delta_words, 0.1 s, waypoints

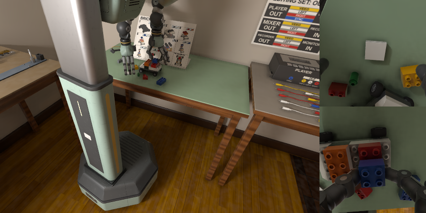R 5 463 1045, 2 100 0, 93 -2 -36, 25, tips 0 -23 144, 23 78 145, 0 20 146, -23 78 145. L -156 511 1012, 9 100 1, -17 0 99, 115, tips 0 67 146, 23 -102 130, 0 -65 147, -23 -102 129. Base. Camera 1299, 4 63 78, 100 -7 0

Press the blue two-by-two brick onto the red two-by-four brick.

R left 1 down 3 tipaway 0 close 15t500525489i500501500m500463480r500500500 L right 0 tipaway 0 close 16t500492499i500500501m500510499r500500500 B500500500
